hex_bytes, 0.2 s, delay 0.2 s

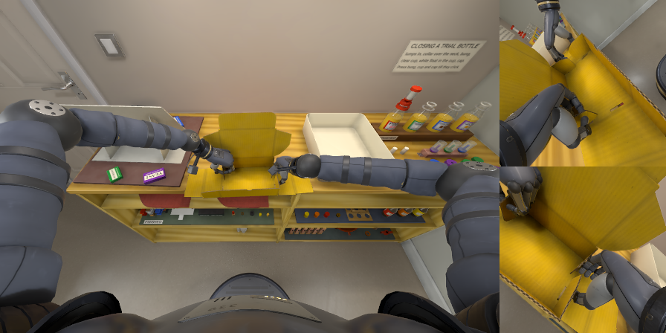R 121 584 411, -9 100 -1, -20 -1 98, 38, tips 15 20 124, 21 73 125, 4 73 125, -13 74 122, -28 76 109. L -103 590 434, -2 100 9, -100 -2 -7, 0, tips 19 -33 108, 20 -47 106, 7 -46 61, -10 -43 56, -22 -41 50. Base. Head 0 52. Camera 1461, 0 78 62, 100 0 0

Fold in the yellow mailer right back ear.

7297F57CA81C7D07EA9AC80080080080A80F809800800800800800800800800800800800800800800800FFF800800800800800800800800800800800800800800800800800800800800
